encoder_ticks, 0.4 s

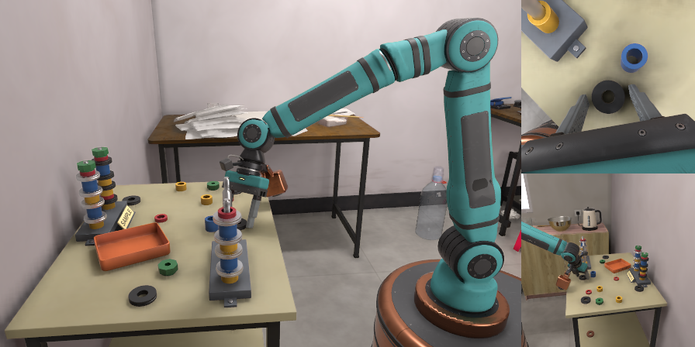R joints 0 7 112 29 51 104, 734 88 16, 22 38 -90, 87 -50 0, 66. Camera 669 1002 489, 1 -94 -35, -100 0 -1
2045,2129,3319,2380,2627,3227,66

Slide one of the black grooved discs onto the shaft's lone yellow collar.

2045,2129,3319,2380,2627,3227,41
